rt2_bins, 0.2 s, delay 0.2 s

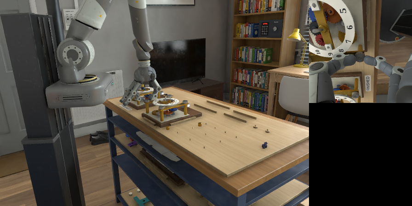R 305 256 107, 0 0 -100, -92 -39 0, 17, tips 0 -22 159, 30 122 159, 0 18 161, -30 121 160. Base. Camera 357 -942 461, -1 95 -30, 100 -1 -5

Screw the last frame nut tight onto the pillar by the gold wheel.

0 128 128 128 128 128 101 253 128 131 127 128 123 132 128 124 126 128 123 132 128 128 128
